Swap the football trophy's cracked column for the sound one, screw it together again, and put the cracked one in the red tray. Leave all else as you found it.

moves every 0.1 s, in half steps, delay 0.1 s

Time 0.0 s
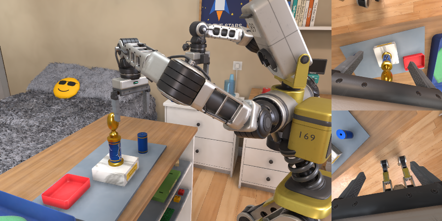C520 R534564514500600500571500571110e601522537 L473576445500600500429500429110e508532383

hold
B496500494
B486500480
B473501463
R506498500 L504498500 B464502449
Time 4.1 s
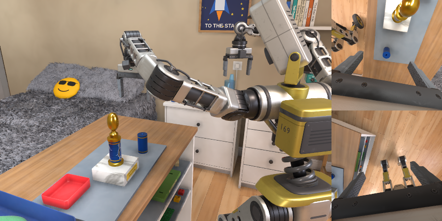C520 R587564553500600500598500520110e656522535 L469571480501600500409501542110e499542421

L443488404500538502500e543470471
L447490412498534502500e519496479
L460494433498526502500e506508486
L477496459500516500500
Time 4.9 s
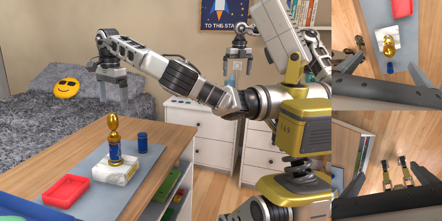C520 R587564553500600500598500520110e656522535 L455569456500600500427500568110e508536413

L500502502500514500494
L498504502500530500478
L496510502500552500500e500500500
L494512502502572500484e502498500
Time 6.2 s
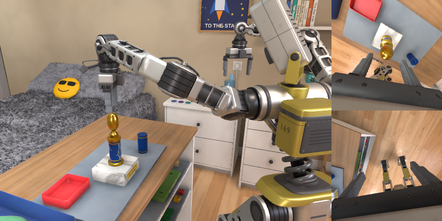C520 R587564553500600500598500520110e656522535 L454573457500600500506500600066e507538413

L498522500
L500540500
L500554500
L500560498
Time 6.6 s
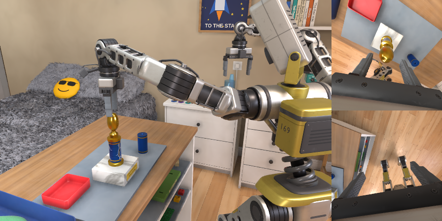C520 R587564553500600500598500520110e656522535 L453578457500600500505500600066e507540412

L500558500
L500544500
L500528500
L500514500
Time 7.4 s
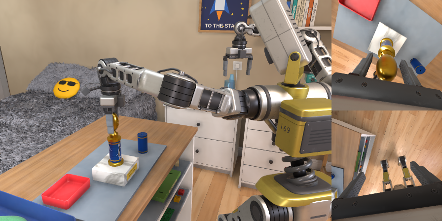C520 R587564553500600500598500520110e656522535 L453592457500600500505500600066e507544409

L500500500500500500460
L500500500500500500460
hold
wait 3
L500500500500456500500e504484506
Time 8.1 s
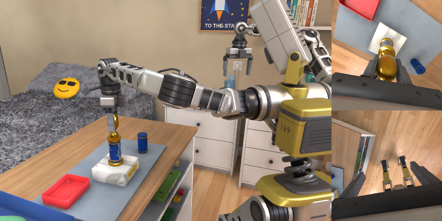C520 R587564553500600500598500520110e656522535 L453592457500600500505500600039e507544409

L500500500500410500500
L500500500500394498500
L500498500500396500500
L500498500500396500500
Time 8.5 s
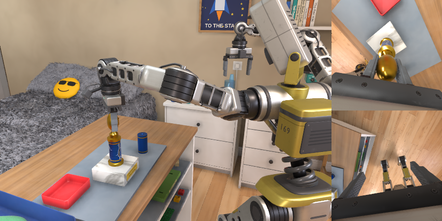C520 R587564553500600500598500520110e656522535 L453592457500600500454500589039e508540410

L500498500500394500500e508470512
L500498500500394500500
L500498500500394500500
L500498500500394500500e511468516
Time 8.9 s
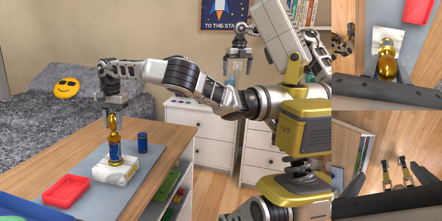C520 R587564553500600500598500520110e656522535 L453592457500600500402500519039e510533413

L500498500500396500500
L500498500500396500500e506480512
L500498500500394500500e504490506
L502498500500394500500e500500500
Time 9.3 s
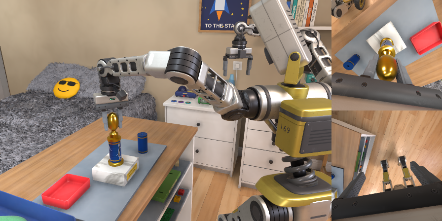C520 R587564553500600500598500520110e656522535 L453592457500600500412500452039e512529416

L502498500500394500500e500500500
L502498500500394500500e500498502
L502498500500396500500e500500500
L502498500500396500500e500498502
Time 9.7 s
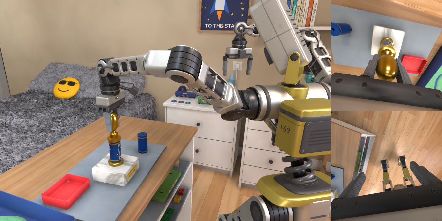C520 R587564553500600500598500520110e656522535 L453592457500600500484500401039e512528416

L502498500500394500500e498502498
L502498500500394500500
L502498500500396500500e500496504
L502498502500394500500e498508496
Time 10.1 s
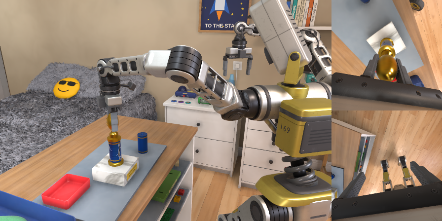C520 R587564553500600500598500520110e656522535 L453592457500600500559500419039e512528416

L502496502500394500500e500504498
L502496502500396500500e500502498
L502494502500396500500
L500494502500394500500
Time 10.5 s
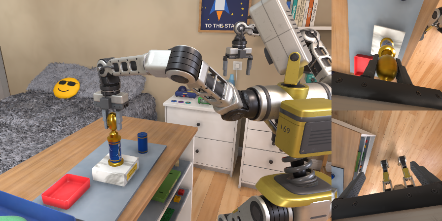C520 R587564553500600500598500520110e656522535 L453592457500600500599500486039e512528416

L500494502500402500500
L500492502500438500500
hold
hold
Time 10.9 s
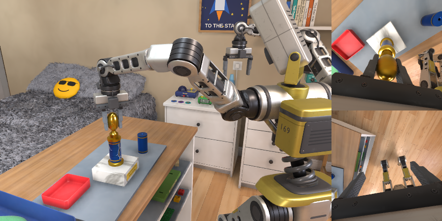C520 R587564553500600500598500520110e656522535 L453592457500600500591500541039e513524419

hold
L502498500500500500500
hold
hold
hold
L500500500500500500500
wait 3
L500500500500500500515
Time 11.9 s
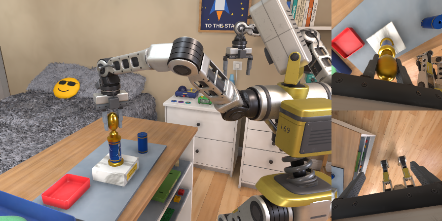C520 R587564553500600500598500520110e656522535 L453592457500600500590500543039e513524419

hold
hold
hold
L500498500500512500500
L500496500500550500500
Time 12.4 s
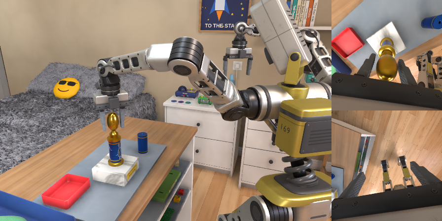C520 R587564553500600500598500520110e656522535 L453592457500600500591500542054e513524419

L500496500502588500500
L500498500500602500500
L500500500500604500500
L500500500500606500500
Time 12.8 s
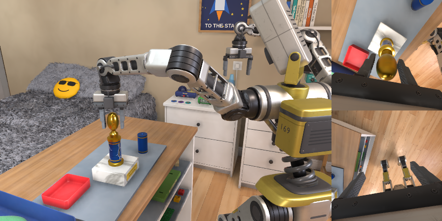C520 R587564553500600500598500520110e656522535 L453591457500600500599500489054e512529415

L500500500500606500500
L500500500500604500500
L500502500500604500500
L500500500500606500500
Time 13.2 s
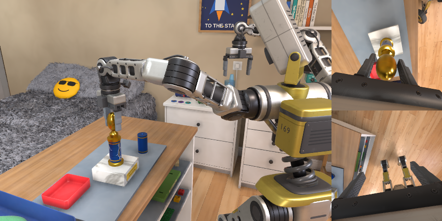C520 R587564553500600500598500520110e656522535 L453591457500600501561500421054e510536412

L500500500500606500500
L500500500500604500500
L500502500500604500500
L500502500500606500500e494514498
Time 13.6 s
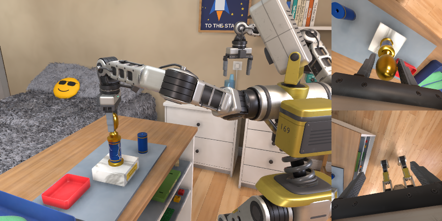C520 R587564553500600500598500520110e656522535 L453591457500600501486501401054e508542410

L500500500500606500500
L500500500500606502500
L500500500500604502500
L500500500498604500500
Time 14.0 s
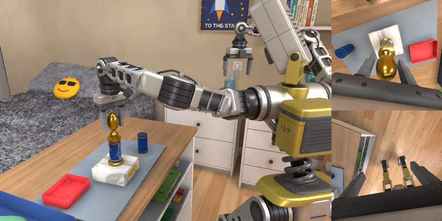C520 R587564553500600500598500520110e656522535 L453591457500600501419500441054e507546409

L500500500498606500500
L500502500500606500500
L500502500500604500500
L500500500500604500500
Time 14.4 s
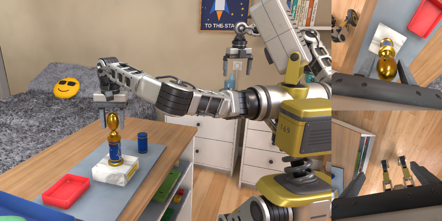C520 R587564553500600500598500520110e656522535 L453592457500600500401500517054e505550408

L500500500500606500500e500498500
L500500500500606500500
L500500500500604500500e500500500
L500502500500604500500
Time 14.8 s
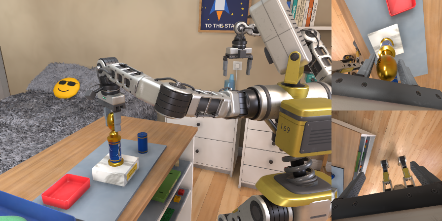C520 R587564553500600500598500520110e656522535 L453592457500600500452500588054e505551408

L500500500500596500500
L500500500500558500500
L500500500
hold
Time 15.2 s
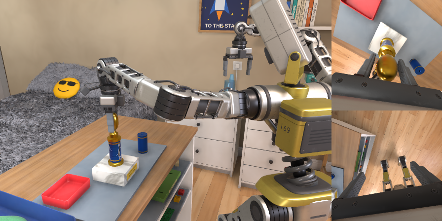C520 R587564553500600500598500520110e656522535 L453592457500600500504500600054e504552408

L500500500500500500460
L500500500500500500460
L500500500500500500460
L500500500500500500490
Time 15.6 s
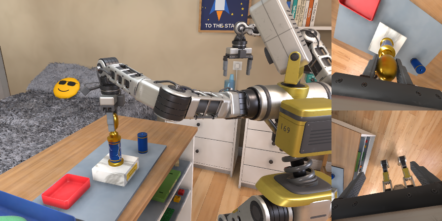C520 R587564553500600500598500520110e656522535 L453592457500600500505500600039e504553408

L500500500500488500490e504490500
L500500500500450500490e510470502
L500500500500414500500
L500500498500398500500
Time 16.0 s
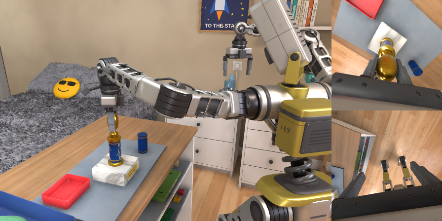C520 R587564553500600500598500520110e656522535 L453592457500600500480500598039e506548409

L500500498500396500500
L500500498500394500500
L500500498500394500500
L500500498500394500500
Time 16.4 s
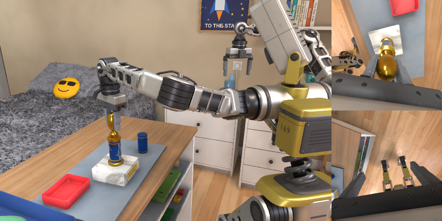C520 R587564553500600500598500520110e656522535 L453592457500600500422500563039e507545409

L500500498500394500500
L500500498500394500500
L500500498500394500500
L502500498500396500500
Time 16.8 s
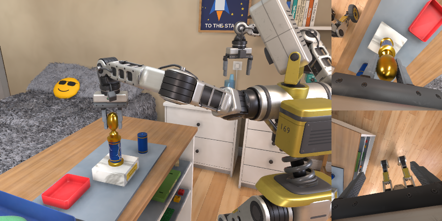C520 R587564553500600500598500520110e656522535 L453592457500600500403500477039e508540410

L502500498500396500500
L502500498500394500500
L502500498500394498500
L502500498500394498500
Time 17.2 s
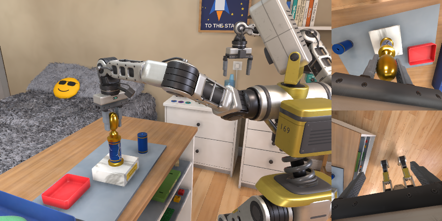C520 R587564553500600500598500520110e656522535 L453592457500600500440500420039e510536412

L502500498500394500500
L502500498500394500500e513466518
L502500498500396500500
L502500500500396500500e502490506
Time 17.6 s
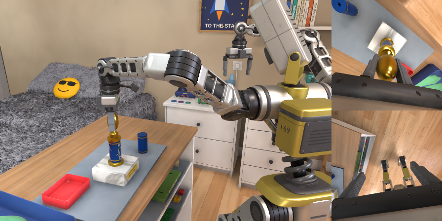C520 R587564553500600500598500520110e656522535 L453592457500600500525500403039e512528416

L502498500500394500500e500500500
L502498500500394500500e500504498
L502498500500394500500e500502498
L502496500500396500500e500498500
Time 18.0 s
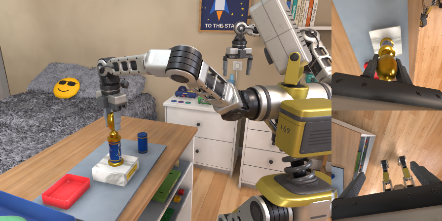C520 R587564553500600500598500520110e656522535 L453592457500600500582500442039e512528416

L502496500500396500500e500500500
L502494500500394500500e502496502
L500494500500404500500
L500494500500442500500
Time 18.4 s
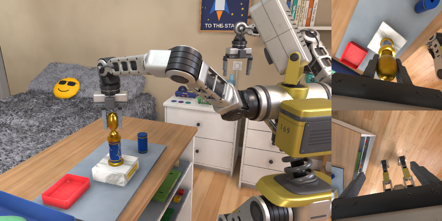C520 R587564553500600500598500520110e656522535 L453592457500600500596500527039e512527417

hold
hold
L500500500
hold
hold
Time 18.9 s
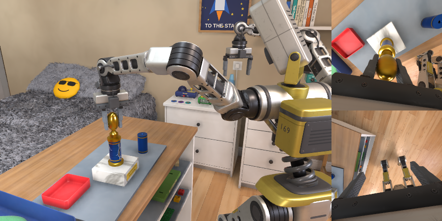C520 R587564553500600500598500520110e656522535 L453592457500600500591500542039e513526417

hold
hold
L500500500500500500515
hold
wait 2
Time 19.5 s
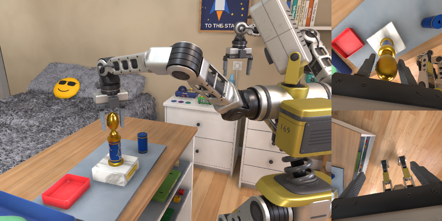C520 R587564553500600500598500520110e656522535 L453591457500600500591500542054e513526417

L502498500500520500500
L500496500500562500500
L500496500500594500500
L500498500500604500500
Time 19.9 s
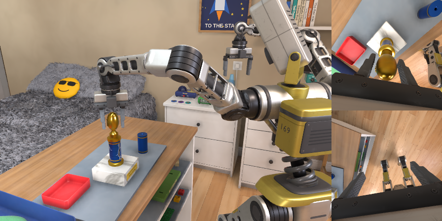C520 R587564553500600500598500520110e656522535 L453591457500600500599500513054e512528416

L500500500500606500500
L500502500500606500500
L500502500500604498500
L500500500500604500500
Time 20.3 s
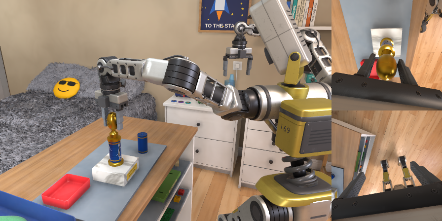C520 R587564553500600500598500520110e656522535 L453591457500600500578500438054e510535412

L500500500500604500500
L500500500500606500500
L500500500500606500500
L500500502500604500500
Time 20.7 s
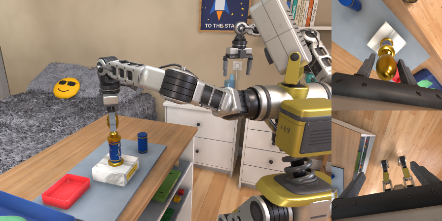C520 R587564553500600500598500520110e656522535 L453591457500600501510501400054e508541410

L500500502500604500500
L500500500500606500500
L500502500500606500500
L500502498500604502500
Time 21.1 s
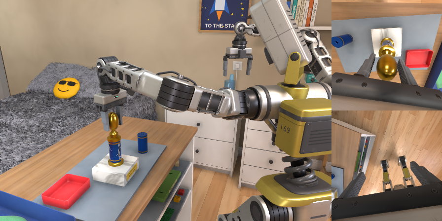C520 R587564553500600500598500520110e656522535 L453591457500600501435501424054e506546409

L500500500500604500500
L500500500498606500500
L500502500500606500500
L500502500500606500500
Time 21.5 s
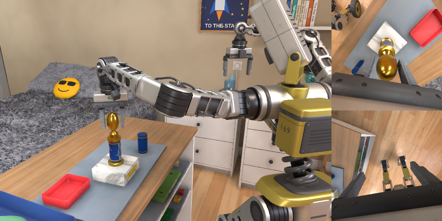C520 R587564553500600500598500520110e656522535 L453591457500600500400500493054e505550409

L500500500500604500500e504492500
L500500500500604500500
L500498500500606502500
L500500500500606502500e500502498
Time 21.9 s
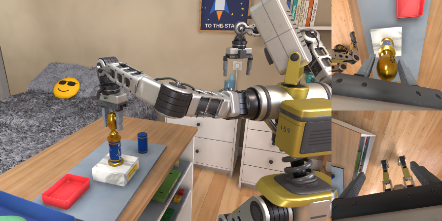C520 R587564553500600500598500520110e656522535 L453591457500600500425500567054e505551409

L500502500500606500500e504488500
L500500500500604500500
L500500500500584500500
L500500500500544500500
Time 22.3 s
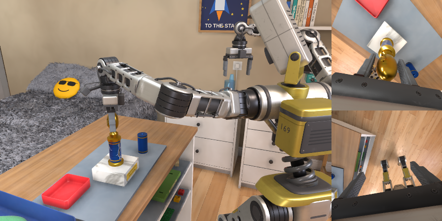C520 R587564553500600500598500520110e656522535 L453591457500600500494500600054e505550408

hold
hold
L500500500500500500460
L500500500500500500460
